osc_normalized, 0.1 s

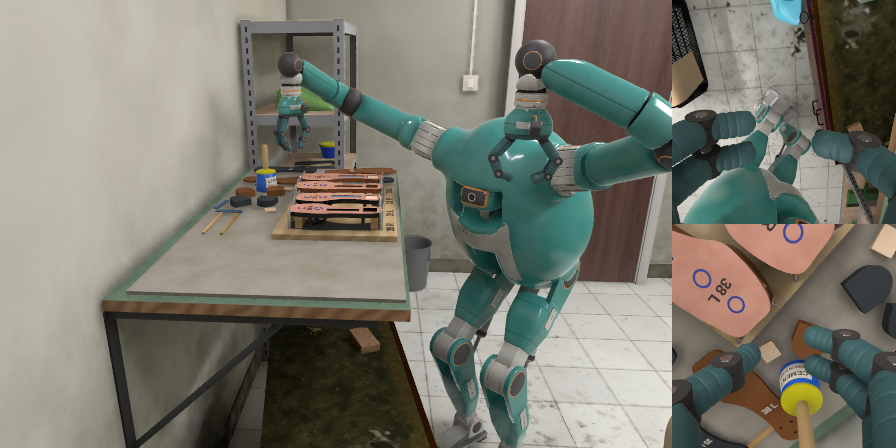R 429 -481 174, 0 1 -100, 100 4 0, 30, tips 0 -25 145, 12 22 147, -12 22 147. L 367 273 199, 0 0 -100, 65 -76 0, 35, tips 0 27 130, 12 -26 131, -12 -26 131. Base. Camera 1284 868 466, -57 -76 -33, -80 60 -1

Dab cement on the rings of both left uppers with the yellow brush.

[0.020, -0.133, 0.026, 0.000, -0.002, -0.085, 0.58, 0.000, 0.016, 0.002, 0.000, 0.000, 0.000, 0.000, 0.000, 0.000, 0.000, 0.000, 0.000, 0.000, 0.000, 0.000, 0.44, 0.000, 0.000, 0.000, 0.000, 0.000, 0.000, 0.000, 0.000, 0.000, 0.000, 0.000, 0.000]
